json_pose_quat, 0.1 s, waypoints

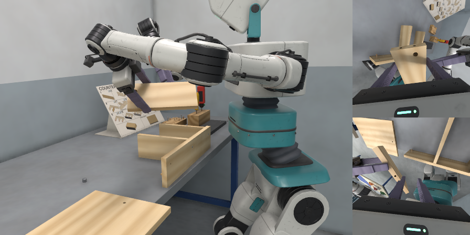R 369 -39 326, -28 58 -77, -53 -76 -38, 42. L 440 75 292, -38 -66 -65, 0 -70 71, 100. Base. Camera 387 1010 420, -4 -98 -21, -100 5 -3
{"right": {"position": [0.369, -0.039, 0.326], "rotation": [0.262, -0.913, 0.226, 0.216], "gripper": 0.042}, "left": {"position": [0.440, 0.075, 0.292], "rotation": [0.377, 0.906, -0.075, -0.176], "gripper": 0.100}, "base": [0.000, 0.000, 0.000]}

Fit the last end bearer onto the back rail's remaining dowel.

{"right": {"position": [0.369, -0.031, 0.329], "rotation": [0.278, -0.919, 0.184, 0.211]}, "left": {"position": [0.440, 0.075, 0.294], "rotation": [0.376, 0.907, -0.069, -0.177], "gripper": 0.090}}
